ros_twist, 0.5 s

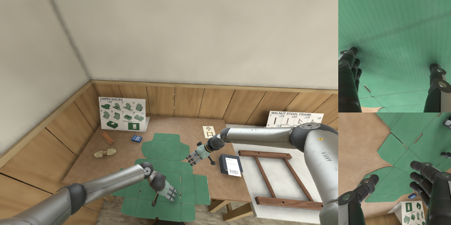R 515 -162 888, 1 48 -88, -64 67 36, 60, tips 0 -40 145, 23 37 147, 0 37 147, -23 37 147. L 353 35 799, 10 -9 -99, 45 89 -4, 126, tips 0 78 144, 23 -74 147, 0 -74 147, -23 -74 147. Base. Head 0 43. Camera 136 -2 1662, 73 0 -68, 0 -100 0

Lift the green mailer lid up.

right_twist: {linear: {x: 0.001, y: 0.000, z: 0.000}, angular: {x: 0.00, y: 0.00, z: 0.00}}
right_gripper: {position: 0.060}
right_thumb: {thumb_x: 0.000, thumb_y: 0.000, thumb_z: 0.000}
right_index: {index_x: 0.000, index_y: 0.000, index_z: 0.000}
right_middle: {middle_x: 0.000, middle_y: 0.000, middle_z: 0.000}
right_ring: {ring_x: 0.000, ring_y: 0.000, ring_z: 0.000}
left_twist: {linear: {x: 0.000, y: 0.001, z: 0.001}, angular: {x: -0.01, y: -0.07, z: 0.01}}
left_gripper: {position: 0.119}
left_thumb: {thumb_x: 0.000, thumb_y: -0.007, thumb_z: 0.001}
left_index: {index_x: 0.000, index_y: 0.000, index_z: 0.000}
left_middle: {middle_x: 0.000, middle_y: 0.000, middle_z: 0.000}
left_ring: {ring_x: 0.000, ring_y: 0.000, ring_z: 0.000}
cmd_vel: {linear: {x: 0.000, y: 0.000}, angular: {z: 0.000}}
head: {pan: 0.00, tilt: 0.00}
